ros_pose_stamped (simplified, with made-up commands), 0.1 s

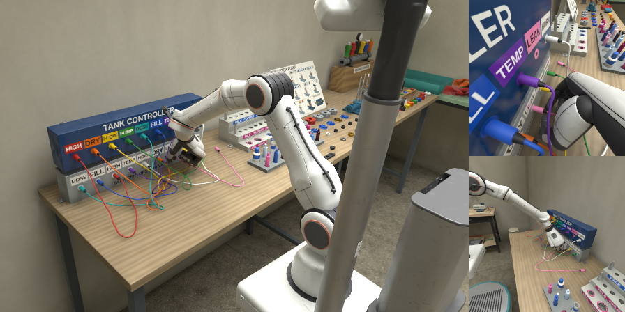R 816 -38 38, 49 25 -84, 11 -97 -22, 4, tips 24 49 155, 25 85 157, 9 61 105, -14 57 94, -30 56 85. Base. Camera -294 652 746, 66 -60 -46, -65 -76 6
pose: {position: {x: 0.8163, y: -0.0379, z: 0.0378}, orientation: {x: -0.958, y: -0.022, z: -0.258, w: 0.123}}
gripper: {position: 0.0036}
thumb: {thumb_x: 0.0240, thumb_y: 0.0485, thumb_z: 0.1550}
index: {index_x: 0.0253, index_y: 0.0854, index_z: 0.1566}
middle: {middle_x: 0.0085, middle_y: 0.0614, middle_z: 0.1048}
ring: {ring_x: -0.0139, ring_y: 0.0566, ring_z: 0.0935}
little: {little_x: -0.0305, little_y: 0.0557, little_z: 0.0849}
base: {forward: 0.0000, left: 0.0000, turn_left: 0.000}

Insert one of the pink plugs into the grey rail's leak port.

pose: {position: {x: 0.8162, y: -0.0383, z: 0.0378}, orientation: {x: -0.958, y: -0.022, z: -0.257, w: 0.123}}
gripper: {position: 0.0016}
thumb: {thumb_x: 0.0239, thumb_y: 0.0511, thumb_z: 0.1550}
index: {index_x: 0.0252, index_y: 0.0825, index_z: 0.1565}
middle: {middle_x: 0.0083, middle_y: 0.0618, middle_z: 0.1052}
ring: {ring_x: -0.0139, ring_y: 0.0567, ring_z: 0.0937}
little: {little_x: -0.0302, little_y: 0.0557, little_z: 0.0849}
base: {forward: 0.0002, left: 0.0000, turn_left: 0.000}
